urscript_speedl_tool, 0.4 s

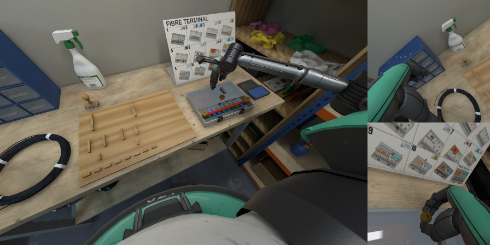R 157 401 512, -2 100 -1, 13 2 99, 17, tips 16 32 124, 24 63 125, 7 64 125, -10 41 57, -22 41 52. L -462 61 133, 1 100 0, 45 0 -89, 96, tips 15 12 123, 21 -106 124, 4 -106 125, -13 -107 122, -28 -104 102. Base. Head -18 52. Camera 1363, 1 82 57, 100 -2 0

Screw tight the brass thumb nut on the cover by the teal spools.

speedl(in_tool([-0.001, 0.002, -0.001, -0.02, 0.00, 1.58]), a=5) # right
rq_move(249) # right
set_thumb([-0.001, -0.012, 0.004]) # right
set_index([0.003, 0.010, 0.003]) # right
set_middle([0.001, 0.011, 0.005]) # right
set_ring([0.000, 0.000, 0.000]) # right
set_little([-0.001, 0.002, -0.002]) # right
speedl(in_tool([0.000, 0.000, 0.000, 0.00, 0.00, 0.00]), a=5) # left
rq_move(0) # left
set_thumb([0.000, 0.000, 0.000]) # left
set_index([0.000, 0.000, 0.000]) # left
set_middle([0.000, 0.000, 0.000]) # left
set_ring([0.000, 0.000, 0.000]) # left
set_little([0.000, 0.000, 0.000]) # left
set_base([0.000, 0.000, 0.000])
set_head([0.00, 0.00])
